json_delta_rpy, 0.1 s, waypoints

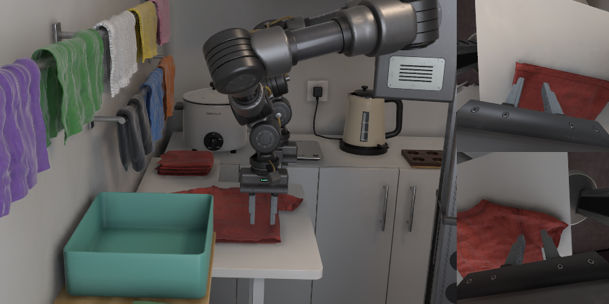R 374 5 52, 1 0 -100, -98 -20 -1, 33. L 365 240 52, 0 0 -100, 98 21 0, 37. Base. Camera 136 1589 645, 22 -93 -30, -97 -23 1

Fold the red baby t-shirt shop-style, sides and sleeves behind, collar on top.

{"right": {"position": {"x": -64.3, "y": -9.6, "z": 3.3}, "rotation": {"roll": -0.1, "pitch": 0.3, "yaw": 0.8}, "grip": 0.27}, "left": {"position": {"x": -37.4, "y": 5.6, "z": 3.8}, "rotation": {"roll": 0.2, "pitch": 0.4, "yaw": 0.8}, "grip": 0.27}, "base": {"forward": -0.1, "left": 0.0, "turn_left": 0.0}}
